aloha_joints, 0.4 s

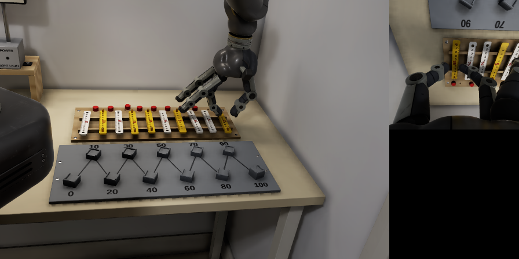R joints 13 63 8 65 -24 62 -148, 744 -102 52, -1 2 -100, -60 80 2, 21, tips 0 -23 176, 30 125 157, 0 21 178, -30 125 157. Torso joints 783. Camera -144 -406 520, 79 35 -50, 45 -89 10
[0.226, 1.104, 0.131, 1.140, -0.417, 1.080, -2.589, 0.14, 0.000, -0.023, 0.176, 0.030, 0.125, 0.157, 0.000, 0.021, 0.178, -0.030, 0.125, 0.157, 0.783]

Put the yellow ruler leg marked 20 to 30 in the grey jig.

[0.226, 1.109, 0.132, 1.151, -0.414, 1.059, -2.579, 0.15, 0.000, -0.024, 0.176, 0.030, 0.125, 0.157, 0.000, 0.022, 0.178, -0.030, 0.125, 0.157, 0.783]
